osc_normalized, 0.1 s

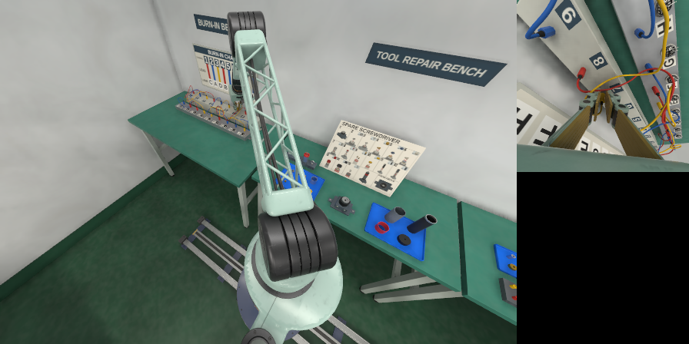R 863 -789 909, 38 -30 -87, 61 79 0, 12. Base. Camera 22 148 1648, 36 -52 -78, -82 -57 0

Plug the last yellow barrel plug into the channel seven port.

[0.000, 0.000, 0.006, 0.000, 0.000, 0.000, 1.00, 0.000, 0.000, 0.000]
